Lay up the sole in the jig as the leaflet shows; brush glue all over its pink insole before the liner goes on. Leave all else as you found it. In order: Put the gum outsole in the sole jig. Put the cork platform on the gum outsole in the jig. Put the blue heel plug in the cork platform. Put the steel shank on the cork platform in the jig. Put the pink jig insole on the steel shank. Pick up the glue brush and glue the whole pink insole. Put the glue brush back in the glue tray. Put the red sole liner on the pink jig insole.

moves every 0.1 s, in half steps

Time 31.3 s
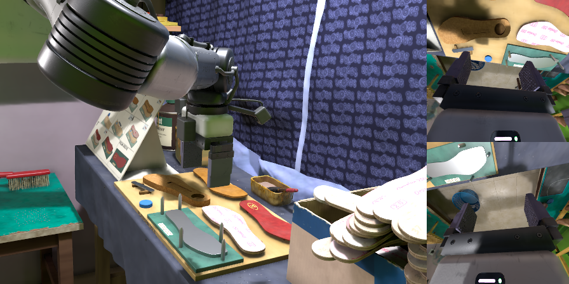C516 R498567447500600500547500412094e473507371 L491575531500600500546500411094e450537601

hold
R500498500 L500496500
R500490500e500488500 L500488500e500488500
R500478500e500476500 L500478500e500476500
R500466500e500464500 L500466500e500464500
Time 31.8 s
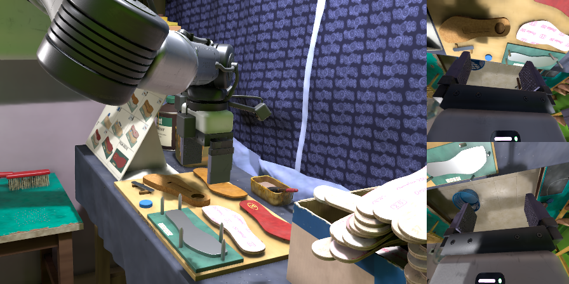C516 R498566447500600500547500412094e473505371 L491573531500600500546500411094e450534601

R500456500e499460498 L501458502e500460500
R500446500e497458499 L501446502e503454501
R500448500e497458499 L500448500e503454501
R500454500e499458498 L500454500e502456499
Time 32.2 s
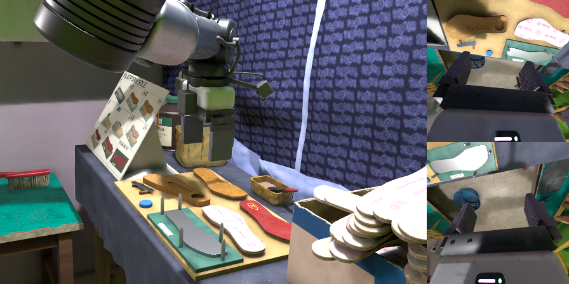C516 R498555447500600500547500412094e472497370 L491562531500600500546500411094e450525601

R500458500e500458500 L499460498e500458500
R500458500e500458500 L500458500e500458500
R500460500e500458500 L500458500e500458500
R500458500e500458500 L500458500e500458500
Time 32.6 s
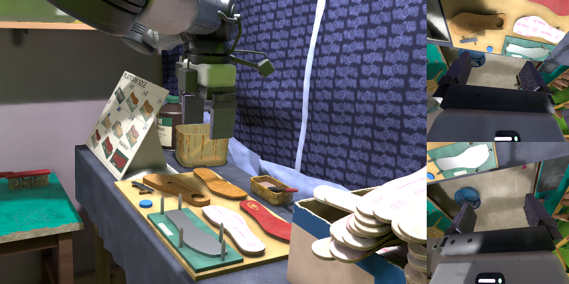C516 R498546447500600500547500412094e472488370 L491554531500600500546500411094e450516601

R500460500e500458500 L500460500e499460498
R500458500e500456500 L500458500e500458500
R500460500e500456500 L500460500e500458500
R500458500e500456500 L500458500e500458500
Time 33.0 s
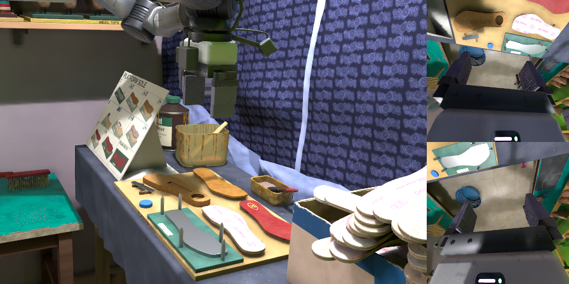C516 R498537447500600500547500412094e473479370 L491545531500600500546500411094e450508601

R500458500e500458500 L500458500e500458500
R502458499e500458500 L500458500e500458500
R500458500e499458498 L500458500e500458500
R500458500e500458500 L500458500e500458500
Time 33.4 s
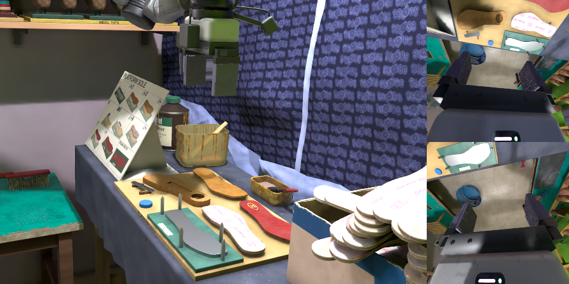C516 R498529447500600500547500412094e473470370 L491536531500600500546500411094e450499601

R500460500e500458500 L500460500e500458500
R500458500e500458500 L500458500e500458500
R500460500e500458500 L500460500e500458500
R500468500e501458502 L500468500e497462499
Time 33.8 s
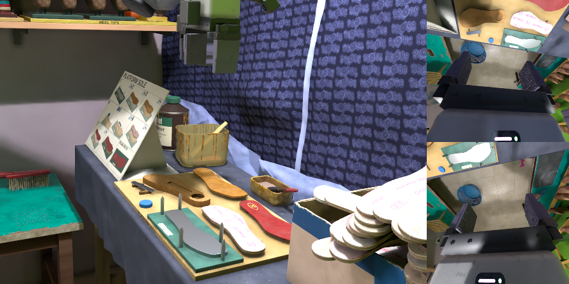C516 R498520447500600500547500412094e473461370 L491528531500600500546500411094e450490601

R500480500e503466501 L500480500e497472499
R500490500
hold
hold
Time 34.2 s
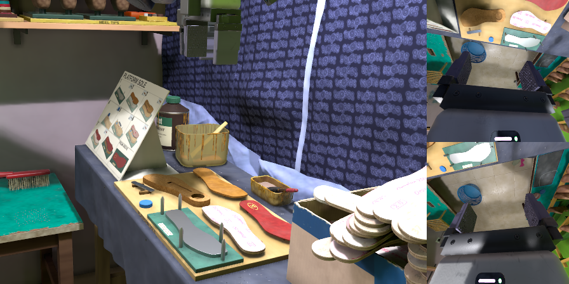C516 R498518447500600500547500412094e473457371 L491525531500600500546500411094e450487601

hold
hold
B500500501
B500500507
B500500519
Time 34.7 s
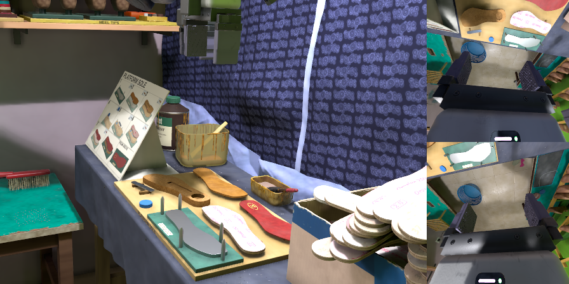C516 R499517447500600500547500412094e474457371 L491525531500600500547500412094e449487601

B500500534
B500500547
B500500559
B500500568
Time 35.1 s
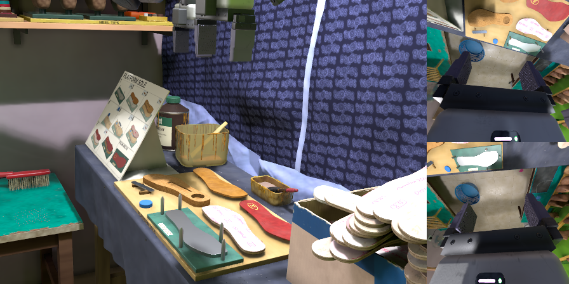C516 R505517460500600500558500418094e489457381 L487525542500600500558500418094e436487606

B500500574
B500500578
B500500579
B500500576
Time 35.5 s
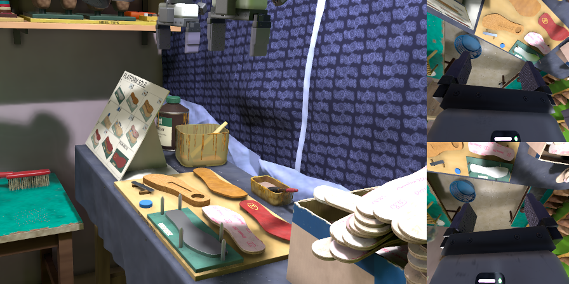C516 R511517481500600500572500431094e514457404 L478525558500600500572500431094e413487612

B500500571
B500500563
B500500554
B500500541
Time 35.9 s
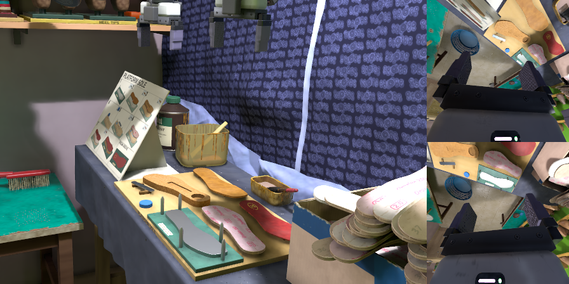C516 R513517505500600500585500448094e530457426 L464525573500600500585500448094e392487612

B500500528
B500500513
hold
hold
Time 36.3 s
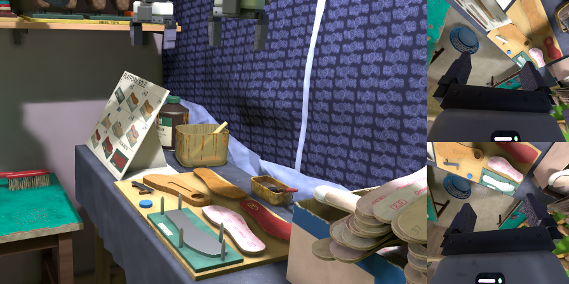C516 R512517511500600500588500453094e534457433 L460525576500600500588500452094e386487611

hold
hold
R498510508500508500472
R498520514500516500500
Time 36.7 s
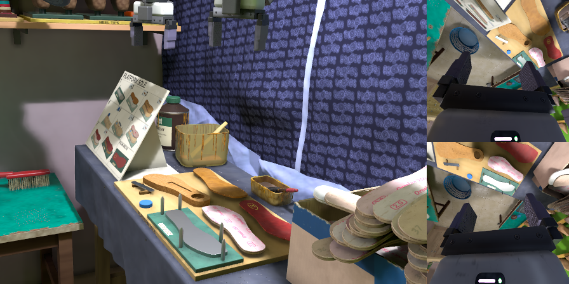C516 R512518511500600500587500451094e535457434 L460525576500600500588500452094e387487611

R500528522500526500500e504532522
R496536526500532500500
R492546534500536500500
R492560544500548500500
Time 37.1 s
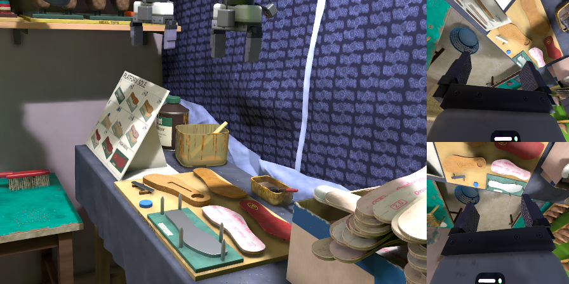C516 R512526516500600500575500433077e533469438 L460525576500600500588500452094e387487611

R490574556500562500500
R488584562500568500500
R488584562500568498500
R490582560500570498500
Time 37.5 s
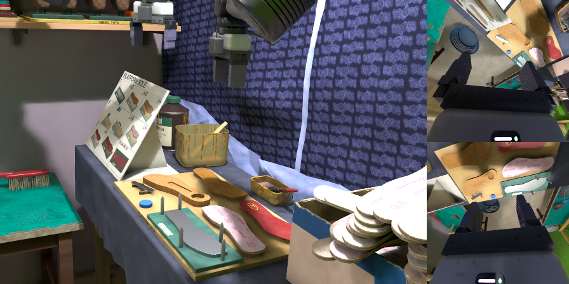C516 R510540527500600499543500410066e521496447 L460525576500600500588500452094e387487611

R490582560502570500500
R488584560502570500500
R490584560500568498500
R490584560500568498500
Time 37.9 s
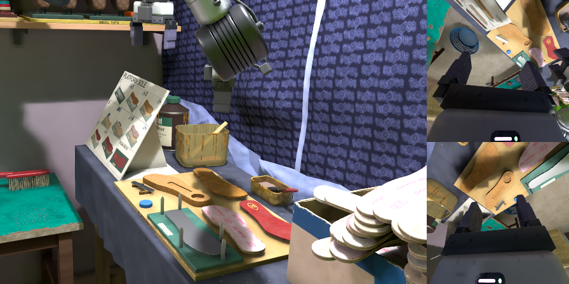C516 R507557539500600500494500400066e506513459 L460525576500600500588500452094e387487611

R492584560500570500500
R492584558500570500500
R492582560500570498500
R490582560502570498500
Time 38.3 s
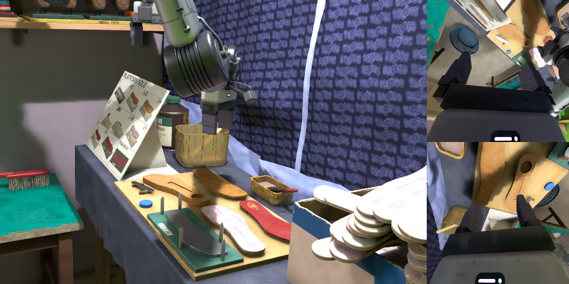C516 R505577554500600499442499419066e491524474 L460525576500600500588500452094e387487611

R492584558502568498500
R492584554500564498500
R494582548500558498500
R496576534502544500500
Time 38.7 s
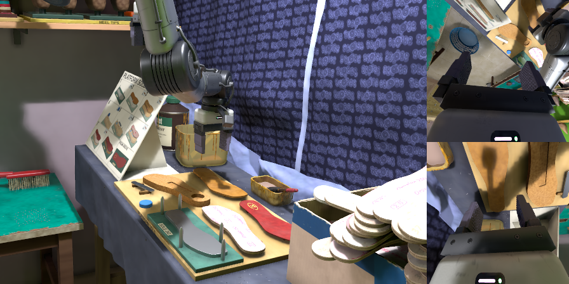C516 R503594565500600499412499453066e478527490 L460525576500600500588500452094e387487611

R500568518502528500500
R504552506
R504534502
R502514500
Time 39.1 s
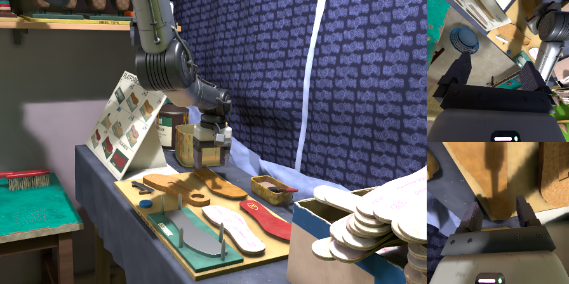C516 R503605568499600500407499464066e476527498 L460525576500600500588500452094e387487611

hold
hold
hold
hold
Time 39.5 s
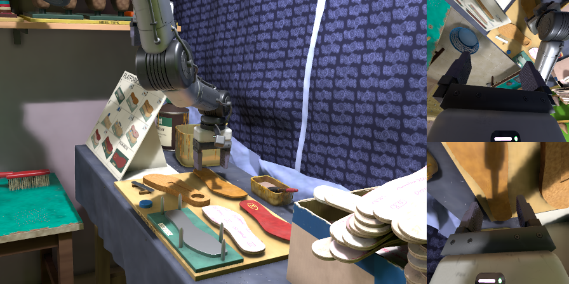C516 R503605568500600500407500464066e476527498 L460525576500600500588500452094e387487611

R502512498500498500500
R502524498500496500500
R502536500500494500500
R500540502500494500500
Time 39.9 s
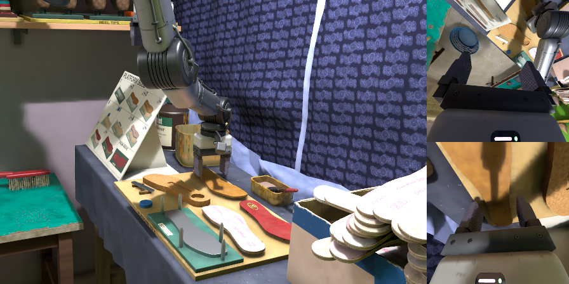C516 R503611568500600500408500461066e477527500 L460525576500600500588500452094e387487611

R500534500
R500522498500498500477
R502512500
hold
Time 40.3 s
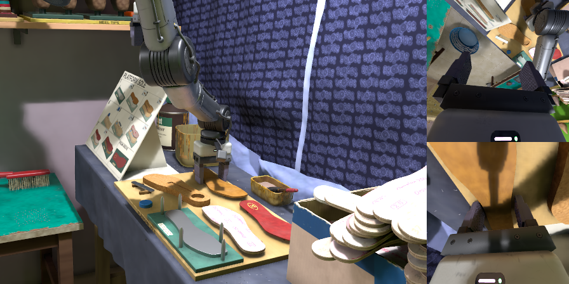C516 R503615568500600500408500460056e477526504 L460525576500600500588500452094e387487611

hold
hold
hold
R500500498500500500492
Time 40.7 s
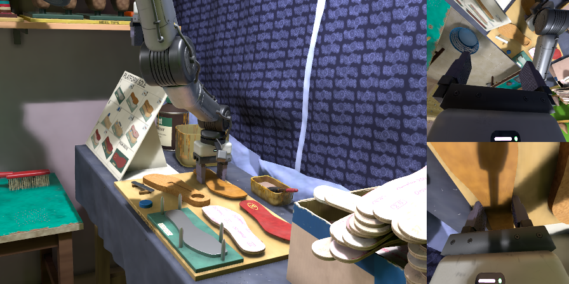C516 R503615568500600500408500460050e477526504 L460525576500600500588500452094e387487611

hold
hold
R500500500
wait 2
R500488500
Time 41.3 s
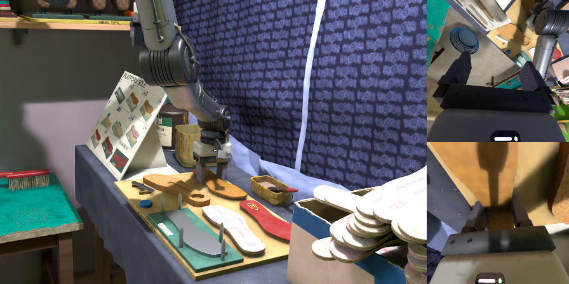C516 R503615568500600500408500460050e477526504 L460525576500600500588500452094e387487611

R500470500
R500446500
R500428498
R498420484e500508444
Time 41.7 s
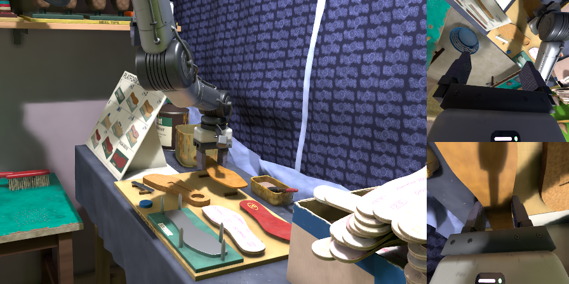C516 R503603568500600500408500460050e476527497 L460525576500600500588500452094e387487611

R494426464e500508432
R488452432e495508414
R483478408e487504402
R481496392e483500394
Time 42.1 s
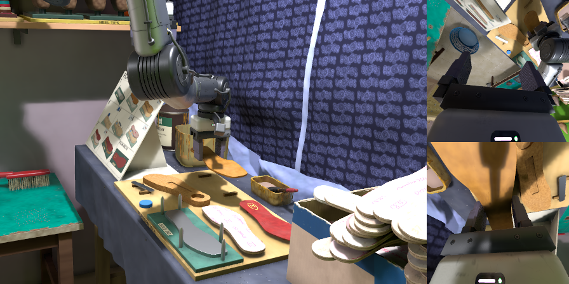C516 R500594553500600500409500460050e475529480 L460525576500600500588500452094e387487611

R483500392e481494396
R483502392e481488398
R481500392e483480400
R481502392e483474400
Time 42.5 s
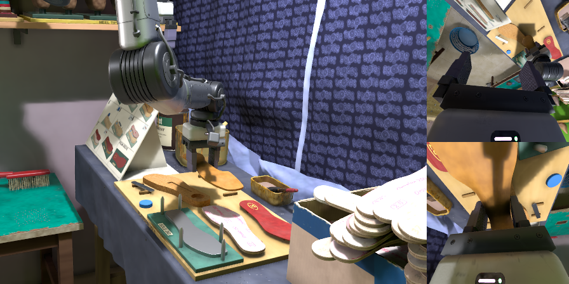C516 R497594533500600500408500460046e471526459 L460525576500600500588500452094e387487611

R481500392e483470404
R481500394e481466406
R481500394e481460410
R483502394e481456414
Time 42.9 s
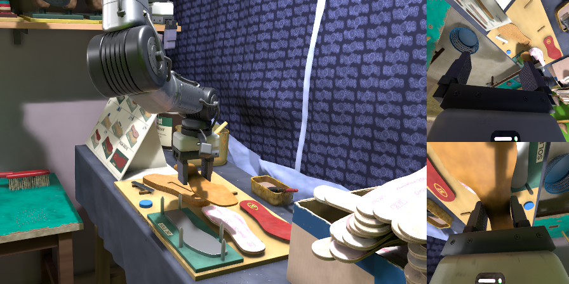C516 R493594511500600500409500460046e467519439 L460525576500600500588500452094e387487611

R483500396e483452420
R485500410e484456434
R486502428e488464450
R492506454
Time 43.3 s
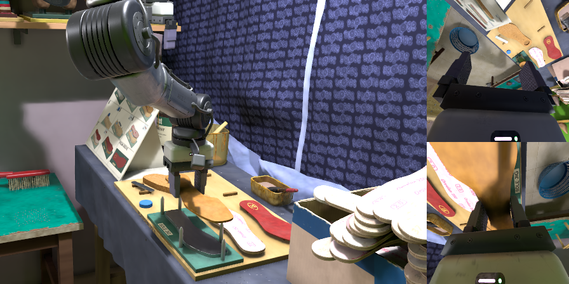C516 R489595491500600500409500460046e464510425 L460525576500600500588500452094e387487611

R496510474
hold
hold
R500500500
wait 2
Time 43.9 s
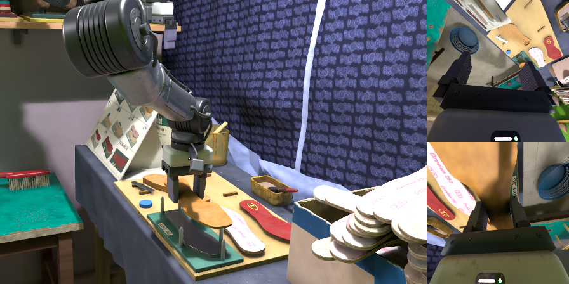C516 R489596489500600500409500460046e463509423 L460525576500600500588500452094e387487611

R500508500
R500518500
R500524500
R500526500
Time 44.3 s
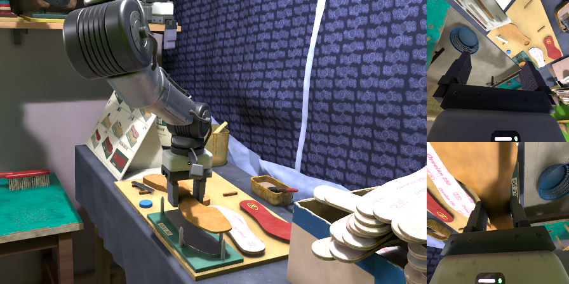C516 R489598489499600500409499460046e463510425 L460525576500600500588500452094e387487611

R502528500
R500528502
R500528500
R500530498
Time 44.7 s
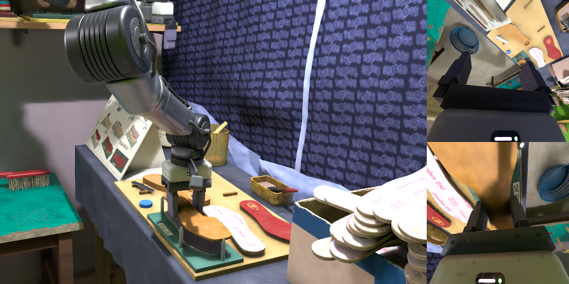C516 R489605489500600500409500459046e462512427 L460525576500600500588500452094e387487611

R502530498
R502528496e506508512
R502524496
R500518498500500500520
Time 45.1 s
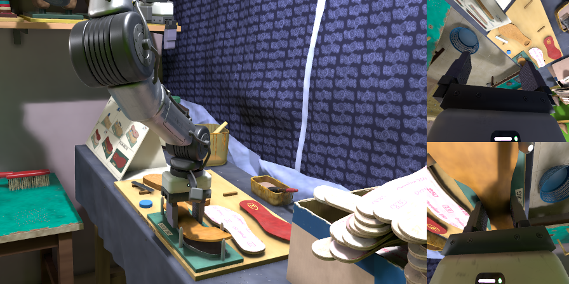C516 R489611489500600500409500459046e463514430 L460525576500600500588500452094e387487611

R500510498
hold
hold
hold
